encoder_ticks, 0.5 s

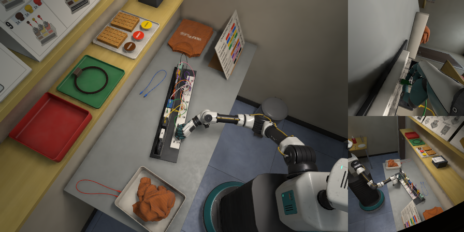R joints 5 49 86 103 -38 -131, 546 -437 60, 88 -16 -45, 20 98 3, 4, tips 17 33 106, 18 60 108, 6 45 62, -10 43 56, -22 42 51. Torso joints 366. Base. Camera 560 107 1352, 0 -45 -89, -100 -3 2
2108,2609,3028,3221,1613,555,4,17,33,106,18,60,108,6,45,62,-10,43,56,-22,42,51,366,0,0,2048

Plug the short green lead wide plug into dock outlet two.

2143,2603,2958,3297,1541,462,0,19,43,101,21,48,102,6,45,62,-10,43,56,-22,42,51,365,0,0,2048
